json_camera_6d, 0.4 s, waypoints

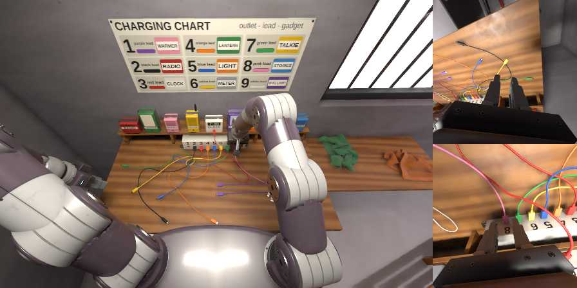R 96 8 898, -1 38 93, -100 3 -2, 33. L -419 140 641, 20 40 90, -87 -34 34, 23. Base. Head 0 52. Camera 1620, 0 -61 -79
{"right": {"position": [0.096, 0.008, 0.898], "rotation": [0.040, 0.926, -0.375, -0.999, 0.035, -0.021], "gripper": 0.033}, "left": {"position": [-0.419, 0.140, 0.641], "rotation": [-0.444, 0.852, -0.278, -0.874, -0.344, 0.343], "gripper": 0.023}, "base": [0.000, 0.000, 0.000], "head": [-0.002, 0.908]}

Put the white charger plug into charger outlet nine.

{"right": {"position": [0.130, 0.043, 0.863], "rotation": [0.476, 0.825, -0.305, -0.868, 0.384, -0.314], "gripper": 0.033}, "left": {"position": [-0.419, 0.140, 0.641], "rotation": [-0.444, 0.852, -0.278, -0.874, -0.344, 0.342], "gripper": 0.023}, "base": [0.000, 0.000, 0.000], "head": [-0.002, 0.907]}
